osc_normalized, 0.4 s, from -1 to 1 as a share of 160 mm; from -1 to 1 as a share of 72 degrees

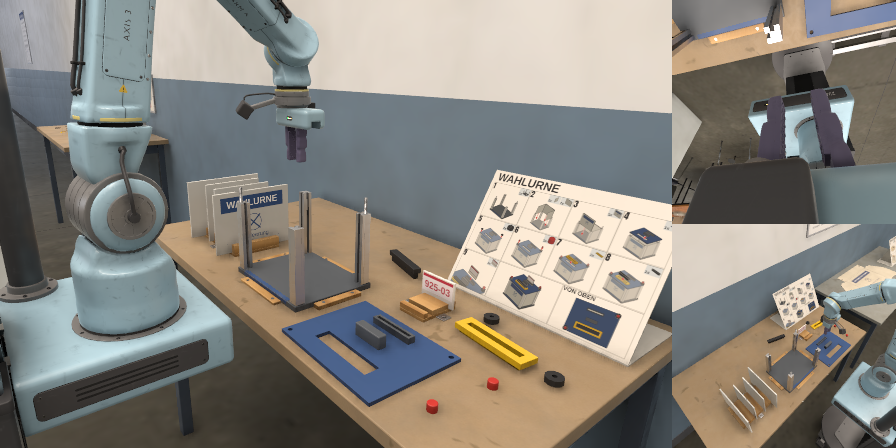R 396 48 1140, 0 0 -100, 0 -100 0, 22. Camera -97 -738 1297, 58 76 -31, 80 -60 1

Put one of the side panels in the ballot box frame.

[0.085, 0.567, -0.145, 0.000, 0.000, 0.000, 0.38]
